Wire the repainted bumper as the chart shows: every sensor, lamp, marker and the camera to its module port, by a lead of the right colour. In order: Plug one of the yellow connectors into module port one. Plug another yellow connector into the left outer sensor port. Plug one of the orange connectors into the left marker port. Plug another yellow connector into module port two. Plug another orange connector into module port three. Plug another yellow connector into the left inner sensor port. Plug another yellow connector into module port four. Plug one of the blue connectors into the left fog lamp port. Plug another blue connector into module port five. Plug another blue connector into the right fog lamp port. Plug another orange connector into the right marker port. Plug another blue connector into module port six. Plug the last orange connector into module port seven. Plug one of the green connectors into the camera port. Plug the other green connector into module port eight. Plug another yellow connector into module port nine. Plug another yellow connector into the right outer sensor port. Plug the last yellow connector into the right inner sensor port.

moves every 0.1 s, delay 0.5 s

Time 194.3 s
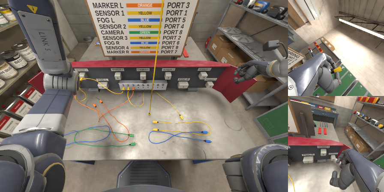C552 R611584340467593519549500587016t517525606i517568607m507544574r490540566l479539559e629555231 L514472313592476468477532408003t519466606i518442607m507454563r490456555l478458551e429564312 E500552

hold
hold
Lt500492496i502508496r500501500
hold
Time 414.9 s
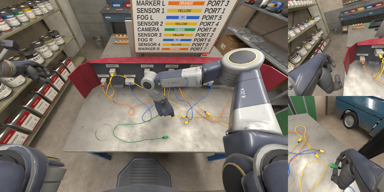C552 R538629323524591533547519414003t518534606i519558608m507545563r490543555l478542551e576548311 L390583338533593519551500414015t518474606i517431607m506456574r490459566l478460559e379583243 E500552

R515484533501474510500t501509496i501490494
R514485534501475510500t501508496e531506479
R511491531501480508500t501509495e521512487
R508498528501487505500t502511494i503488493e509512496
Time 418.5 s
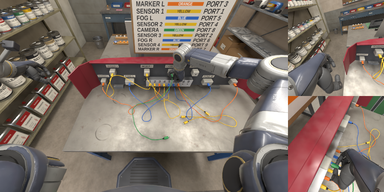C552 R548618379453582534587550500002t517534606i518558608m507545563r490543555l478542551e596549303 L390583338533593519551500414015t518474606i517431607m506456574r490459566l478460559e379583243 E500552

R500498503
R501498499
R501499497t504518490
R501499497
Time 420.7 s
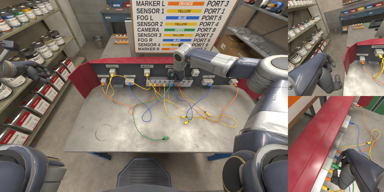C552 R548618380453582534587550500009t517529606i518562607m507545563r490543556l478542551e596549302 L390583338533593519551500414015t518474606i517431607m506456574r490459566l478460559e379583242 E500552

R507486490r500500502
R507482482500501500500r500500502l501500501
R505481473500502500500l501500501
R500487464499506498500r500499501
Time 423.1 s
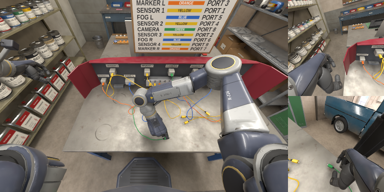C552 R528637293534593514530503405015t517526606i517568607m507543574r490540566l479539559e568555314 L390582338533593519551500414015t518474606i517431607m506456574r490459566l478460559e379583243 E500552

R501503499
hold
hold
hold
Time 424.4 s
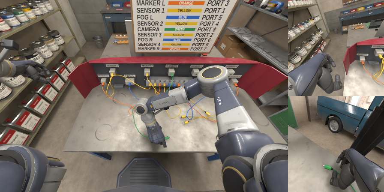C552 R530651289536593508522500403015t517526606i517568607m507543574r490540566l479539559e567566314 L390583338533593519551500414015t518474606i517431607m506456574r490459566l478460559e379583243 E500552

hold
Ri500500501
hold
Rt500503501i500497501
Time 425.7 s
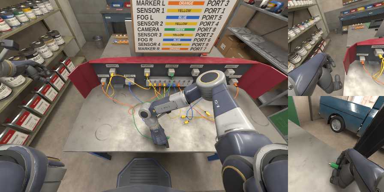C552 R534659289536593510525500403008t518530606i518562607m507543574r490540566l479539559e567570314 L390583338533593519551500414015t518474606i517431607m506456574r490459566l478460559e379583243 E500552

Rt501514493i503488492m500500497r500500497l500500497
Rt502519490i504483489
Rt502517491m500500497r500500497l501501498
R501498498t502518491i501482490m500500497r500500497l501501498
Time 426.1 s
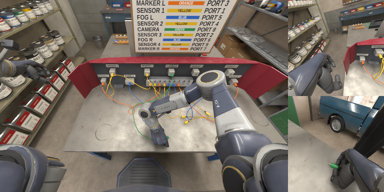C552 R534659289537593510525500403005t518532606i518559608m507543574r490540566l479539559e567570314 L390583338533593519551500414015t518474606i517431607m506456574r490459566l478460559e379583243 E500552

R501493498m500500497l501501498
R501483499t502517491i503484491m500500497r500500497l500500498
R501474499t502513494i503488493m500500497l500500498
R501466500t501508496i501492495m500500497r500501497l500500498
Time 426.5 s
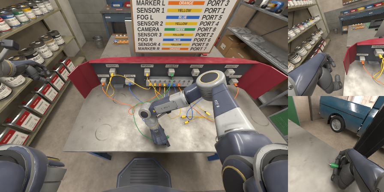C552 R534660289536593510525500403001t518534604i520557606m507544571r490540563l479540556e567570313 L390583338533593519551500414015t518474606i517431607m506456574r490459566l478460559e379583243 E500552

R501462499i502492496m500500497r500501497l500501498
R501469499t501509496i502491495m500500497l500501498
R501480499t501511494i502488493m500501498r500501498
R501490499t501510495i502489494
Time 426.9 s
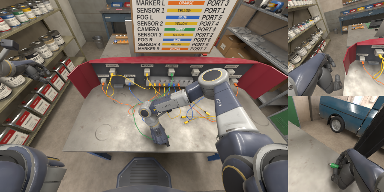C552 R534655289536593509525500403001t518534605i519557607m507544567r490540560l479541554e568568313 L390582338533593519551500414015t518474606i517431607m506456574r490459566l478460559e379583243 E500552

Rt501508496i502491495m500501499r500502499
hold
hold
hold
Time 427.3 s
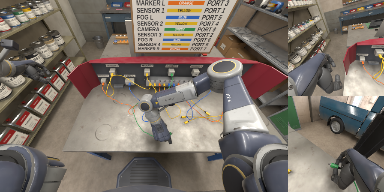C552 R534641289536593510525500403002t518534606i519558608m507544563r490541557l478542551e571559314 L390582338533593519551500414015t518474606i517431607m506456574r490459566l478460559e379583243 E500552

R504498505501497501500e503501500
R509495512503492502500
R517491521505486504500
R523488530508480505500
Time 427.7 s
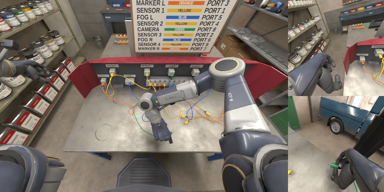C552 R534639289536593509525500403003t518534606i519558608m507545562r490543556l478542551e572557313 L390583338533593519551500414015t518474606i517431607m506456574r490459566l478460559e379583243 E500552

R527485538510476506500
R530485541510474507500t502510495i502489494
R532486543510473508500t502509496i502490495
R533489543510473508500t502511494i502488493
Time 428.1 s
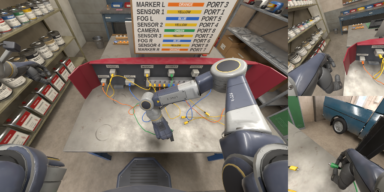C552 R537639293533593515533503406003t518534606i519558608m507545562r490543556l478542551e573558313 L390584338533593519551500414015t518474606i517431607m506456574r490459566l478460559e379584243 E500552

R532495544509474509500t502513493i502486492
R532501545507474511500t502515492i502485490e546499464
R533506546505474512500t502517491i503484490e550515460
R533510546504474512500t502519489i504482488e547527459
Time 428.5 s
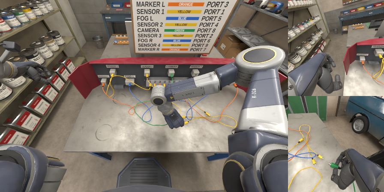C552 R546634309518592534559518421003t518534606i519558608m507545562r490543556l478542551e584546308 L390584338533593519551500414015t518474606i517431607m506456574r490459566l478460559e379584242 E500552

R532512546504475512500e537530464
R530513545504477511500e523525475
R523513541504482509500
R515513534503488506500
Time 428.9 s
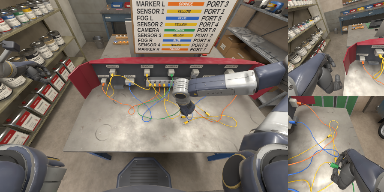C552 R560631332483587547582539457002t519534606i518557607m507545562r490543556l478542551e602538295 L390583338533593519551500414015t518474606i517431607m506456574r490459566l478460559e379583243 E500552

R507512527
R502511521501499501500
R499508514t502516491i504484489
R500505508500500500500t501512494i503487493r499501499l500501499
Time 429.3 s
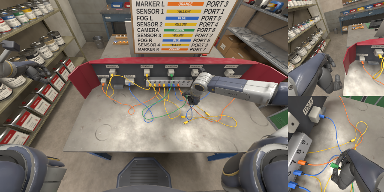C552 R572636352454579540584554490002t519535605i519557607m507545562r490543556l478542551e617549280 L390583338532593519551500414015t518474606i517431607m506456574r490459566l478460559e378583243 E500552

R500502503t501508497i502491496m500501499
Rt501507497
Ri502491495m500500501
Rr500500501l500499501
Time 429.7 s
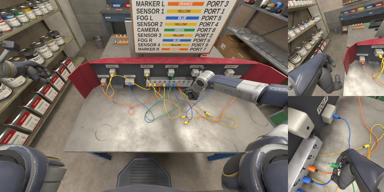C552 R575641363448577537582557498002t519535605i519557607m507545562r490543556l478542551e617556282 L390583338532593519551500414015t518474606i517431607m506456574r490459566l478460559e379583243 E500552

hold
hold
hold
R501499507
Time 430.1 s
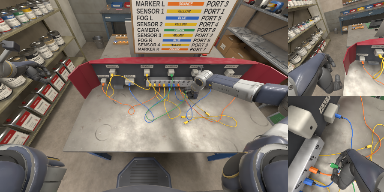C552 R574642364448577537582557498003t519534606i519558608m507546561r490544555l478543550e615557284 L390583338532593519551500414015t518474606i517431607m506456574r490459566l478460559e379583243 E500552

R501499514501499501500
R501499518
R501499520501499500500
R500499517
R501499512
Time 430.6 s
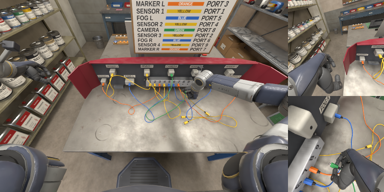C552 R574642364448577537582557498003t519534606i519558608m507545563r490543556l477542551e615557284 L390583338532593519551500414015t518474606i517431607m506456574r490459566l478460559e379583243 E500552

R501499508500500500500
R500499507
R500499506
R500498507
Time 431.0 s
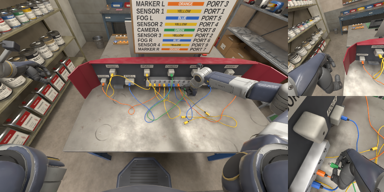C552 R575642372447576537582558499003t519534606i519558608m507545563r490543556l477542551e612559288 L390583338532593519551500414015t518474606i517431607m506456574r490459566l478460559e379583243 E500552

R499498508t501510495i502489493l501500500
R498498510t501512494i502487492
R498498510t502514493i502486491
R498498510t504516492i502484489
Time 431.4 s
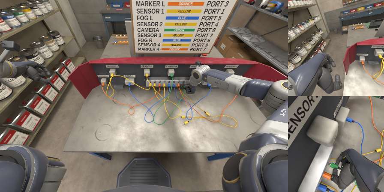C552 R575642377447576537582558499003t519534606i519558608m507545563r490543556l477542551e610560291 L390583338532593519551500414015t518474606i517431607m506456574r490459566l478460559e379583243 E500552

R497498507t504517491i500482487
R498498504t504518491i502481488
R499497502t504517491i504482489
Ri503482488
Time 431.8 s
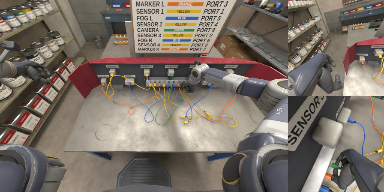C552 R575642379447576537582557499002t517534605i520558607m507545563r490543556l478542551e608561293 L390583338532593519551500414015t518474606i517431607m506456574r490459566l478460559e379583243 E500552

R499498498
R500499494
R501499493
R501499493
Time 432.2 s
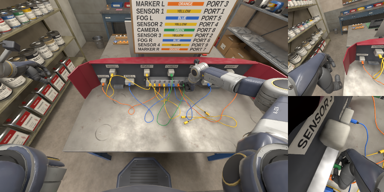C552 R574642381447576537582557499002t517535605i519558607m507545563r490543556l478542551e607562294 L390583338532593519551500414015t518474606i517431607m506456574r490459566l478460559e379583243 E500552

R501499495
R501499497
hold
hold
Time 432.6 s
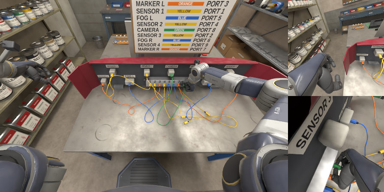C552 R574642381447576537582558499002t517535605i519558607m507545563r490543556l478542551e607561293 L390583338532593519551500414015t518474606i517431607m506456574r490459566l478460559e378583243 E500552

R501500496t502514493i503486491
R501500495t501505498i501495498
Rt500499500i501500500
R501500495t500498500i501502500
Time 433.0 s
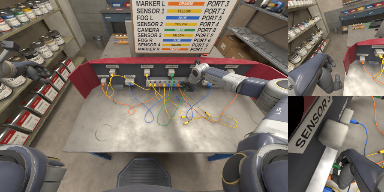C552 R575642380447576537582558500002t519535605i519558607m507545563r490543556l478542551e608561292 L390583337533593519551500414015t518474606i517431607m506456574r490459566l478460559e379583242 E500552

Rt500497500i500503499
Rt499496500i499504499
Rt498492501i498508500m500499505r500498503l501498502
Rt498495500m500498507r500499503l501497503
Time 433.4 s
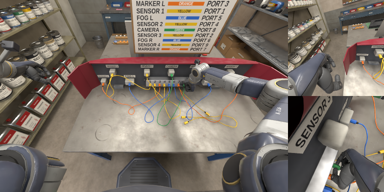C552 R575642380447576537582558500003t519534606i518558608m507545563r490543556l478542551e608561292 L390583337533593519551500414015t518474606i517431607m506456574r490459566l478460559e379583242 E500552

Rm500498508r500498506l500499504
R501498499m499500506r500499504l500499504
R502496498
R504493496m500500502r500500502l501500502
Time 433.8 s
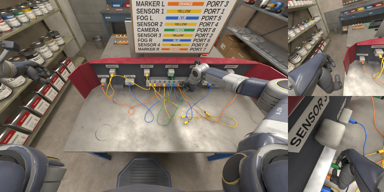C552 R575642380447576537582557499008t519530606i519562607m507545563r490543556l478542551e608561293 L390583338533593519551500414015t518474606i517431607m506456574r490459566l478460559e379583243 E500552

R507488491m500500501r500500502l501500502
R509483485500499500500m500500501r500500502
R508480477500498500500r500500502l500500502
R506481470501495498500
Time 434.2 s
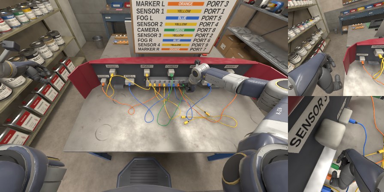C552 R575642380447576537582557499016t517525606i517568608m507543571r490541561l478539555e608561292 L390583338533593519551500414015t518474606i517431607m506456574r490459566l478460559e379583242 E500552

R503485467502489496500r500499501
R501489468502483494500
R500493470503478492500
R499496472504474490500
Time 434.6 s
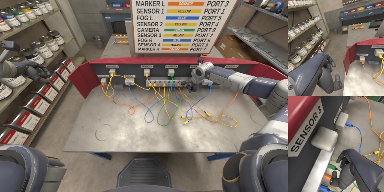C552 R577637376447576537582557500016t517525606i517568608m506543574r490541564l479539558e612558289 L390583338533593519551500414015t518474606i517431607m506456574r490459566l478460559e379583242 E500552

R499497472504473490500
R499497472504473490500
R499500472505474491500
R498502473506474492500
